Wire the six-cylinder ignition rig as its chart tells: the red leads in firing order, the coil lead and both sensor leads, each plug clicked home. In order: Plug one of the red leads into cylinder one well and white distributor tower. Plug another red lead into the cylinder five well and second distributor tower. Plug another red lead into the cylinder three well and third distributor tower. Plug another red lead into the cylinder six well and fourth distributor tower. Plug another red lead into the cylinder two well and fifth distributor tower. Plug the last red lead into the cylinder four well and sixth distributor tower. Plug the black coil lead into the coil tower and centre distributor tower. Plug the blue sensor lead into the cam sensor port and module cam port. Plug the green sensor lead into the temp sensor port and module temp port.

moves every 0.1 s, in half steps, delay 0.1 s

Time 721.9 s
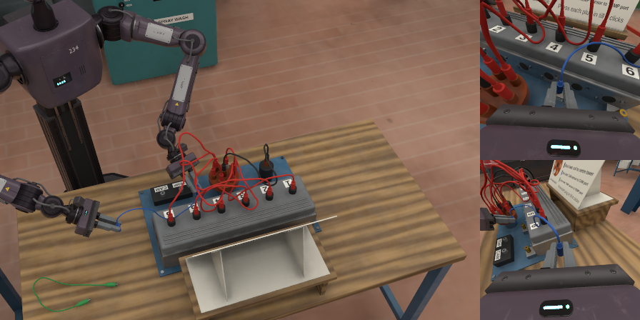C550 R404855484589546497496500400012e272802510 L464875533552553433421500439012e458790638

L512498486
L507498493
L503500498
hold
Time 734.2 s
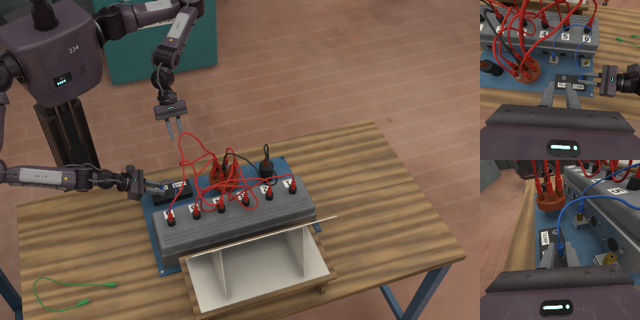C550 R430883543589545513514500401021e298827520 L445840567521579443405501468021e455772676

R474478498
R469464497499500498500
R468446496
R471426496
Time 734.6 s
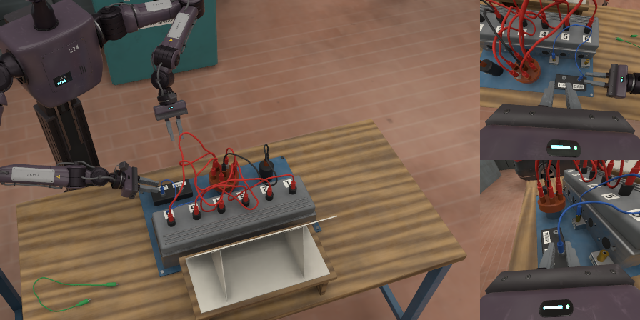C550 R424873542589544512514499401021e291823517 L445840567521579443405501468021e455772676

R480406499
R487398499503500500500
R486400498510504503500
R483408497515510507500
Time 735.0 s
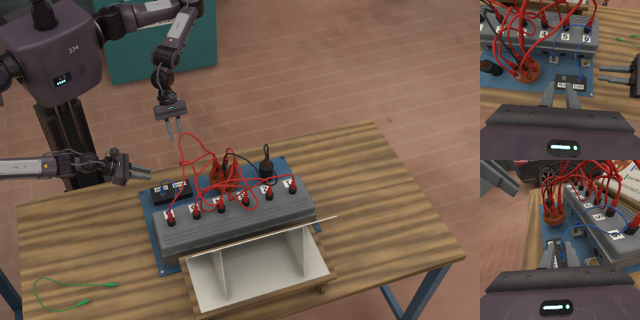C550 R420851541588545512512504401021e286815512 L445840566521579443405501468021e455772676

R477424494521518510500
R471440491528524512500
R469454487534528513500
R469464483536530514513
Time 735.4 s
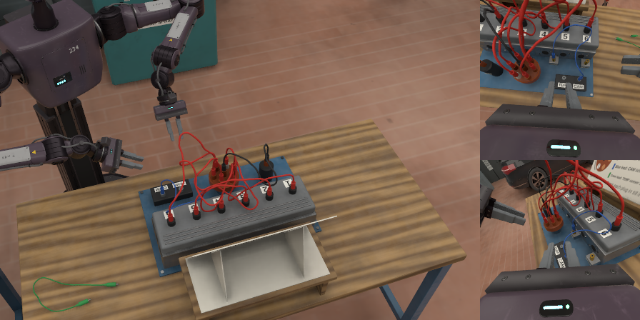C550 R415840539586550507494523403021e283809510 L445840567521579443405501468021e455772676

R468472479538532515500
R470478475540534516500
R471482472541536513500
R470488467541540513500
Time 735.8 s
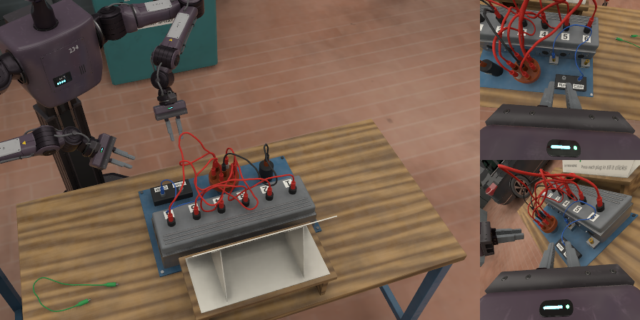C550 R409835533581558502467548419032e281805508 L445840566521579443405501468021e455772676

R471492462544542513500
R473498458544542513500
R472504453545544512500
R473510451544548511500
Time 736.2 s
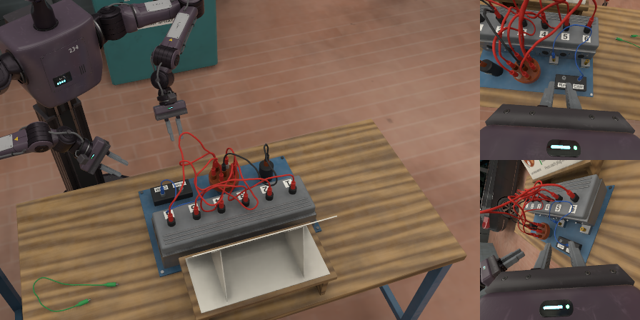C550 R402835522574567496438567460034e279802508 L445840566521579443405501468021e455772676

R474516445544550511500
R477522443544548511500
R478530440543548509500
R480534436542550507500
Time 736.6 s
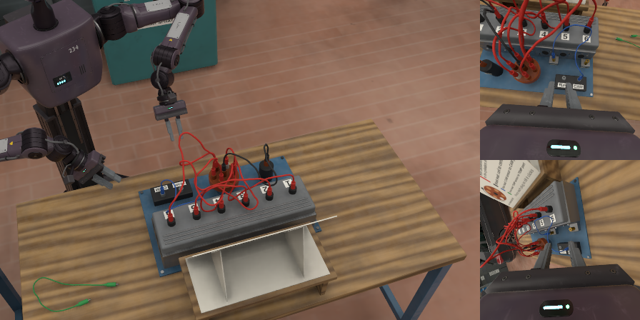C550 R397841509567574493426567509034e278801508 L445840566521579443405501468021e455772676

R480540433542552507500
R482544432542552507500
R482550429541550506500e512506499
R484554425541550506500
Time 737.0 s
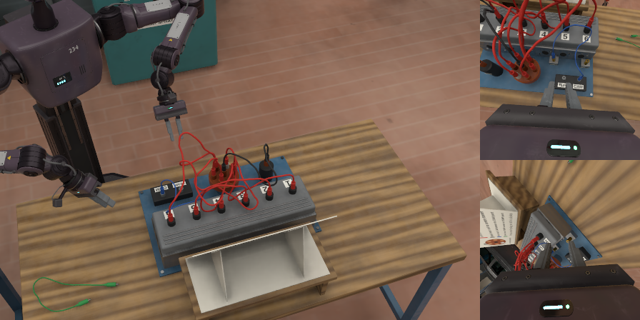C550 R394850495561579493434555551034e278803508 L445840566521579443405501468021e455772676

R485558423541552506500
R488564423541552506500
R488566420538552505500
R490568419535550505500
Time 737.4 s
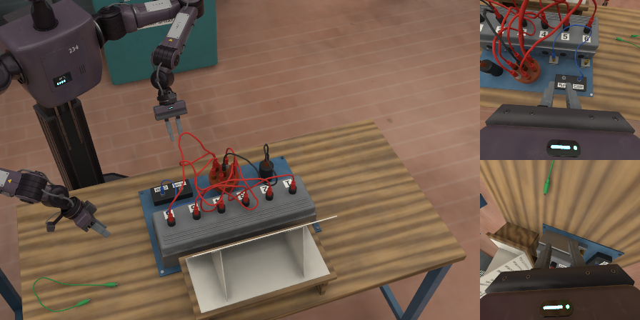C550 R391866475554584496464527589034e284807508 L445840566521579443405501468021e455772676

R492570422534546503500
R494568429532542504500
R495558437525536504500
R497546451517528503500
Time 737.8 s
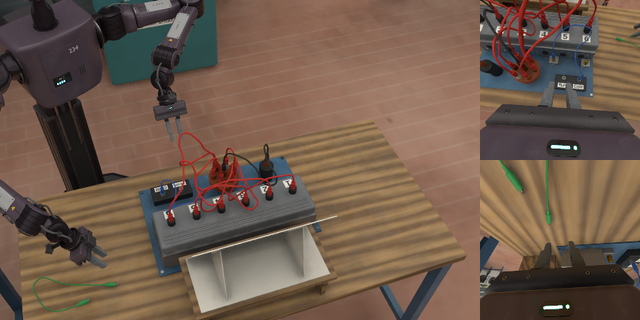C550 R390880460551586500492505600034e297810508 L445840566521579443405501467021e455772676

R497530468511520502500
R497516482507512503500
R497506492
hold
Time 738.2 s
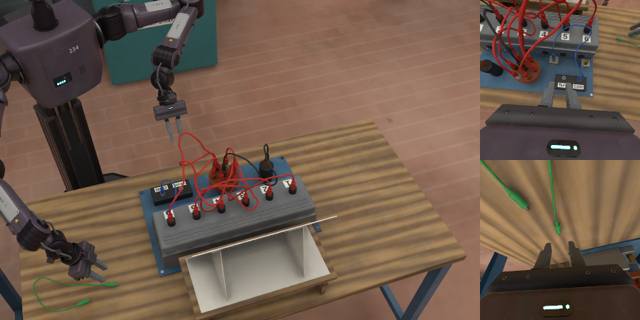C550 R390884456550587500500500600034e303810508 L445840566521579443405501468021e455772676

hold
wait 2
R498498504
hold
hold
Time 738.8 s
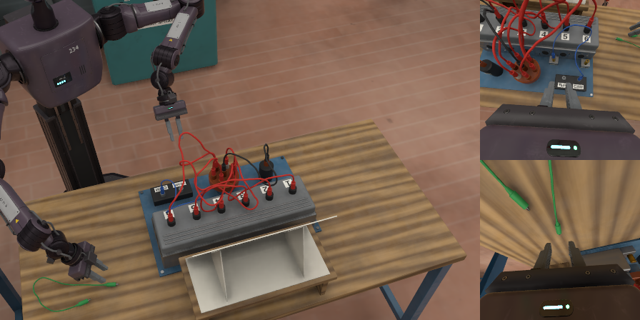C550 R390884456550587500500500600034e303810508 L445840566521579443405501468021e455772676

R501506502502498499494
R503518500
R506532501499496498500
R506542501499494498500
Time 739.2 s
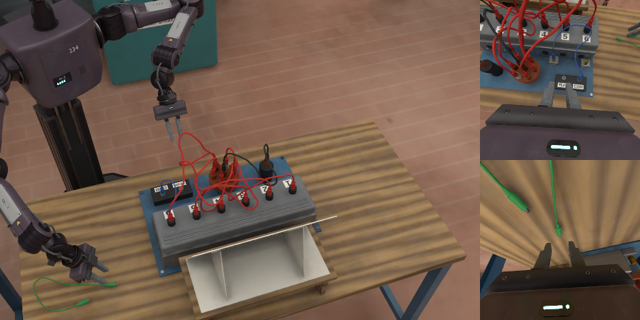C550 R391890456551586502497500600028e306811508 L445840566521579443405501468021e455772676

R506542501500494500500
R506538501500496500500
R504530502
R501522504
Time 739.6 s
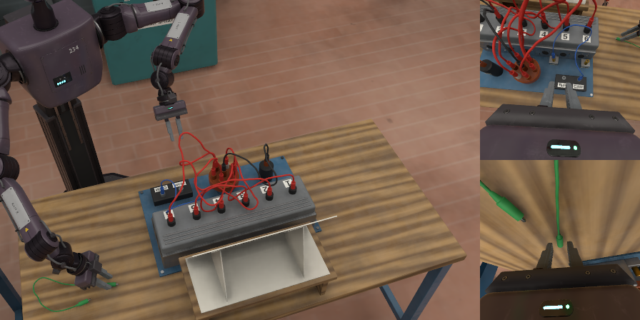C550 R392898455551586503495499600028e315811509 L445840566521579443405501468021e455772676

R498512504
R497504502
R498500504
hold
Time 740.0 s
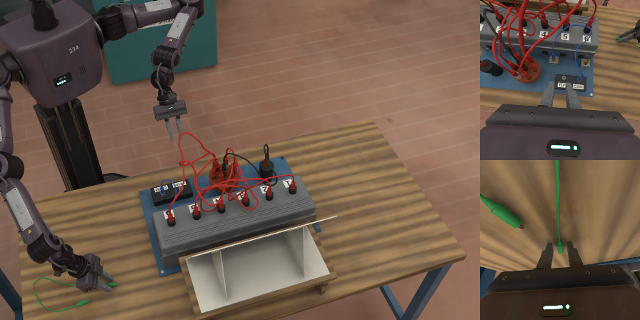C550 R393900455551586503495500600028e317811510 L445840566521579443405501468021e455772676

R499498506500500500472
hold
hold
hold
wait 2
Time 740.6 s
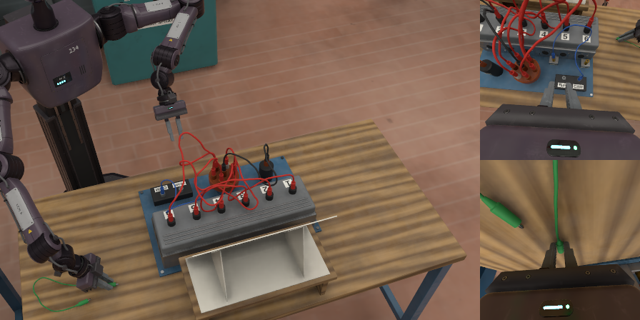C550 R393900455551586503495500600012e317811510 L445840566521579443405501468021e455772676

hold
hold
R498488504 L494484499500502500525
R498476504 L491468494
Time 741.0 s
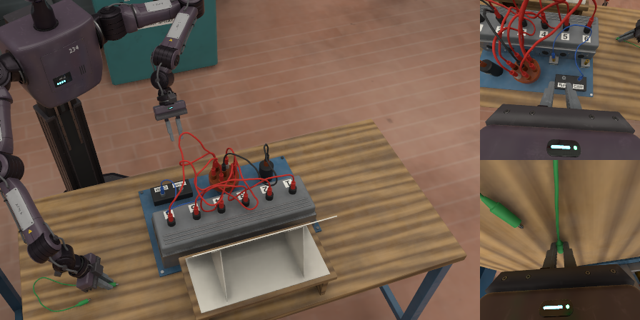C550 R393899455551586503495500600012e316811510 L445839566520579443405501468021e455772676

R496458505498498501500 L485444489499502498500
R495444511497494502500 L479422483499504498500
R497426519492484503500 L471404476499506498500
R496412532489474508500 L464394466498506497500
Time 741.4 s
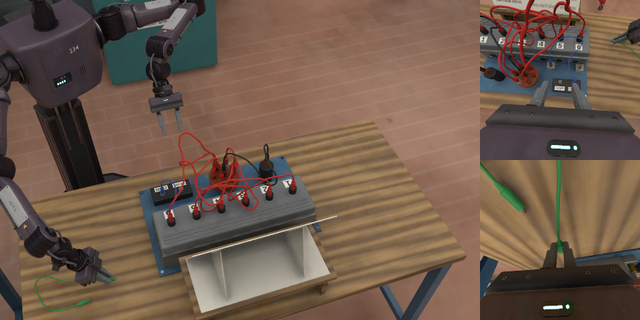C550 R392885458548588503486504599012e308810508 L440820561519578441404502471046e456766671

R497402544482464513500 L459396458496506498500e502440437
R497400551477454516500 L451406451497508500500
R497398556475448517500e497444478 L439430445496510498500
R497398558475448517500e501424473 L430458442494512499500
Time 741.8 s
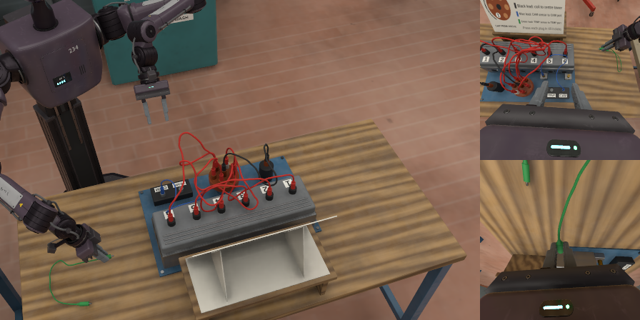C550 R392863469537593502452517586012e302801504 L428803549516576438403503478046e456753656

R496400554475450517500e507416475 L425496442494512499500
R497404551477452519500e515416482 L423532446494510499500
R498404550477452519500e527408486 L429564454493508500500
R499400547475450517500 L436584461493508500500
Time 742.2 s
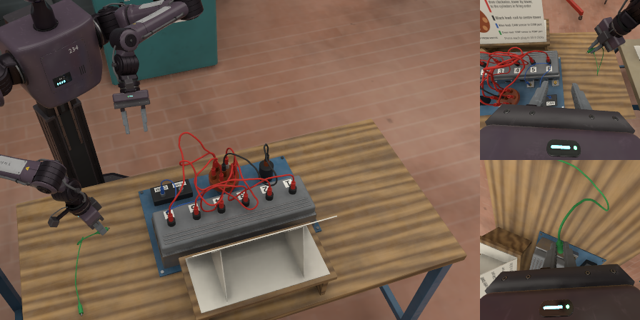C550 R392845479526596496426522563012e303783499 L414809538512574434401502484046e455752638

R499396547475450517500e521374502 L443598471496508501500
R499392547477450519500e528358515 L448606478496506501500
R498392543477450519500e528368527 L453610482494504502500
R498398543475452517500e525382536 L457610484494504502500
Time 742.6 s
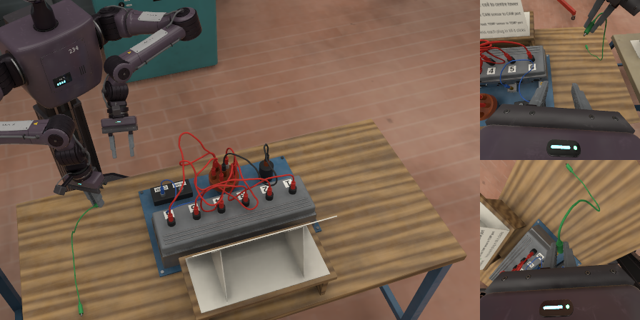C550 R391822488517598487405520526012e307755502 L402832532509572431401501489046e454763623

R498406538477456516500e521394544 L461614486496504501500
R497414534479460515500e518404551 L465612488496504501500
R499424530482464513500e514416551 L471602491
R502432528485468510500e511428551 L477586494497502500500
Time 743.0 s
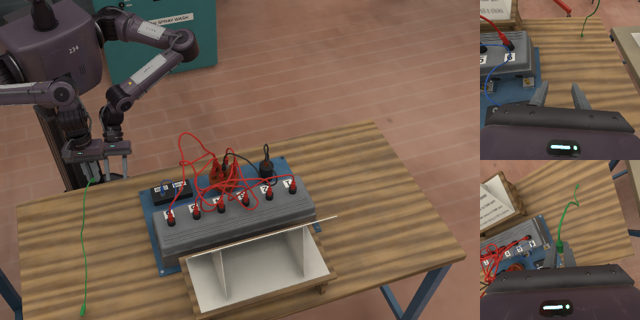C550 R391803495512596475401510492012e309733512 L394856528507570429400501491046e451777615

R501444526487472509500e509442548 L483562497
R499454523487476509500e507454541 L491540501498502501500
R500468517490482507500e507466531 L497520502
R500484514493486505500e506478523
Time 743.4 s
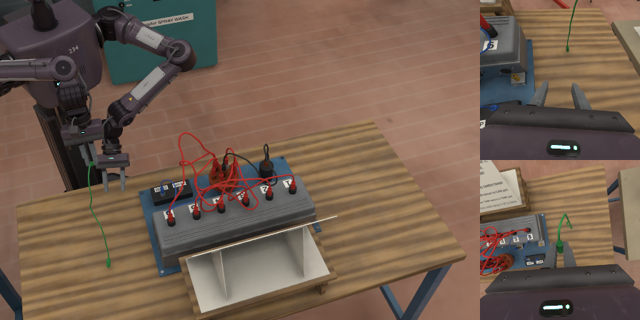C550 R391793500511594468404502472012e310722522 L391866527506570429400500492046e449782612

R501498509497492502500e505488514
R498504504498496501500e506494508
R500504503
hold
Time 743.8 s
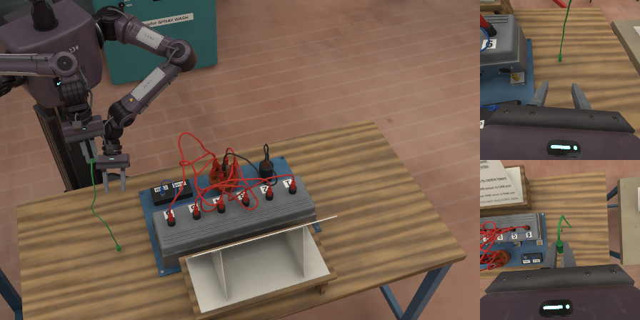C550 R391794500511594467405500469012e310720524 L391866527506570429400500492046e449782612

hold
hold
hold
hold
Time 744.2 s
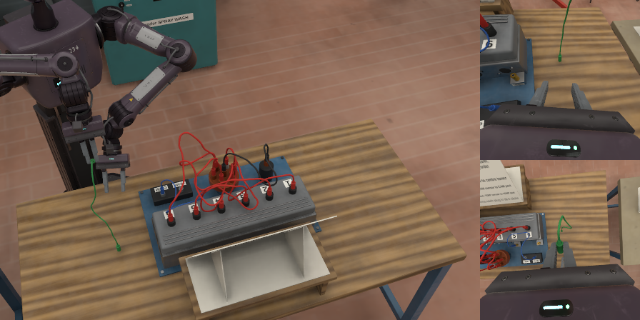C550 R391794501511594467405500469012e310720524 L391866527506570429400500492046e449782612

L501500504
hold
hold
hold
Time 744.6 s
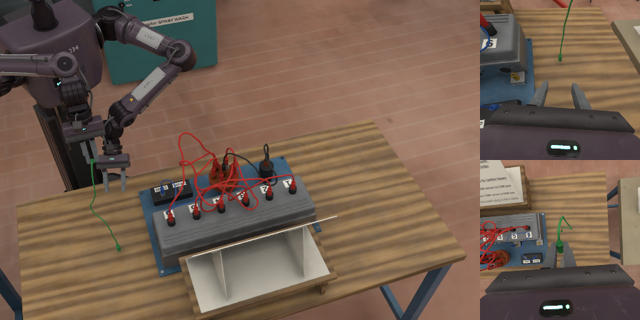C550 R391794501511594467405500469012e310720524 L392866528506570429400500492046e450782613

hold
hold
L501508487497500500500
L503520469494500499500
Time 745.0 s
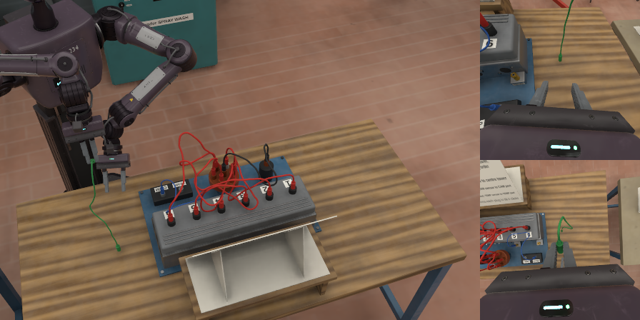C550 R391794501511594467405500469012e310720524 L392868525506569428400500492046e449782612

L504536446491500501500
L506550425487500502500
L508556417487500502500
L509552418487500502500e452538453
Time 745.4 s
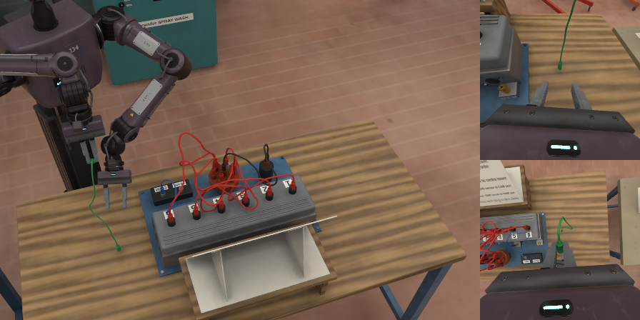C550 R391794500511594467405500469012e310720524 L393877511505563423400499492046e443789604

R498498504 L505538438488500501500
L502524462493502500500
L501512484
L502500499497500500500
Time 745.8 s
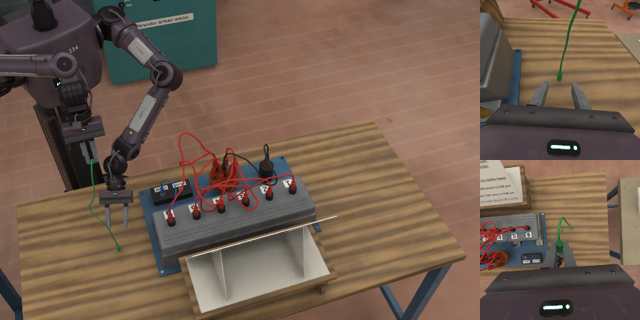C550 R391794500511594467405501469012e310720524 L394884501505559420400498493046e437794599

hold
hold
L500506493503500500500
L500512483
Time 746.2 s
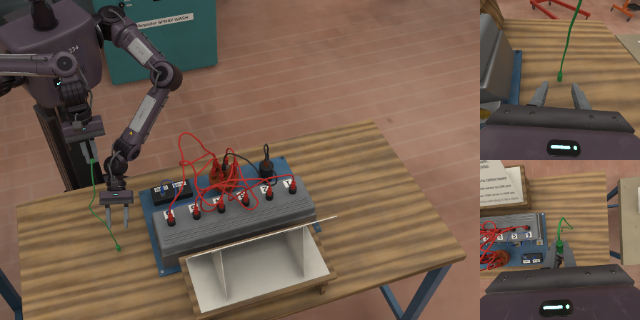C550 R391794501511594467405501469012e310720524 L394884500505559420400498493046e436794598

L501518473504502499500
L503524466506502498500
L502524464504502499500
L501522470503502500500
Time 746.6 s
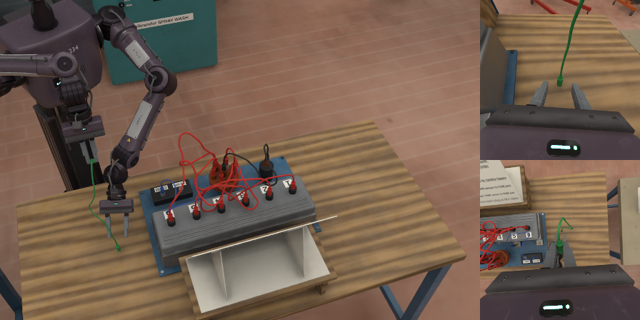C550 R391794500511594467405501469012e310720524 L395890491504562422400498494046e430798595

L502518474
L501518480
L500512486500500500500
L500508493
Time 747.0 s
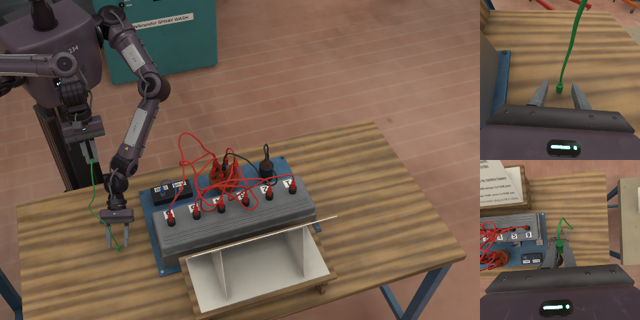C550 R391794500511594467405501469012e310720524 L395894487503563422400498494046e425802592

L500502497
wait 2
L500498503500500500460
L501498502500500500460
L500496503500500500460
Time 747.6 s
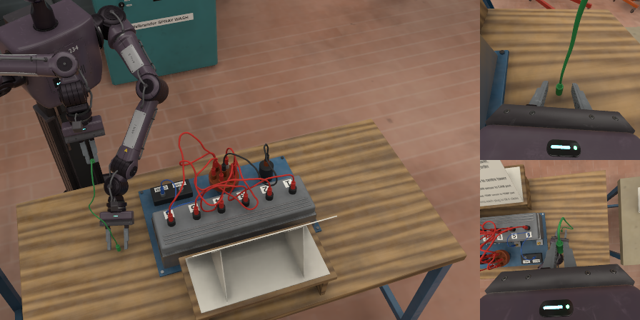C550 R391794500511594467405501469012e310720524 L395894486503563422400498494046e424802592

hold
L501498504500500500469
hold
hold
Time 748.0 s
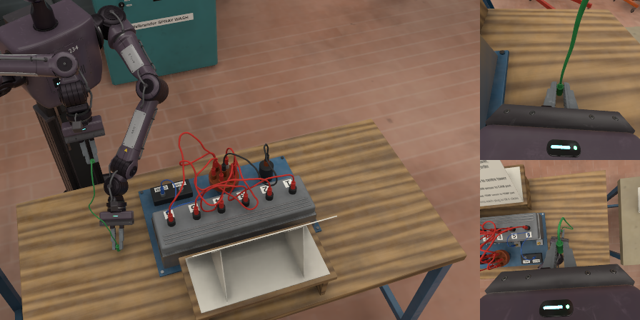C550 R391794500511594467405501469012e310720524 L395894486503563422400498494012e424802592

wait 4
L501494504
L500490507
L501482512
L500476517
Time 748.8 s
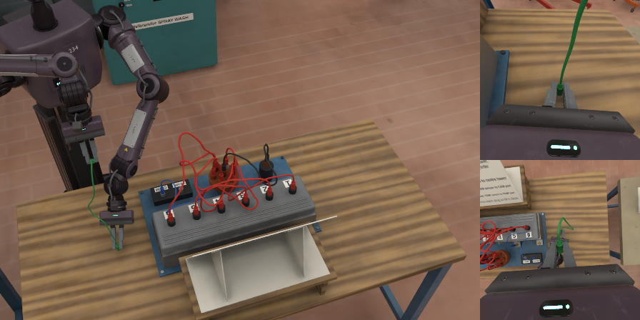C550 R391794500511594467405501469012e310720524 L395893488503563422400499494011e426801593

L499470520
R500498503497498500500 L500466522
R500502503497492500500 L498466526
R498506504499482498500 L500468532
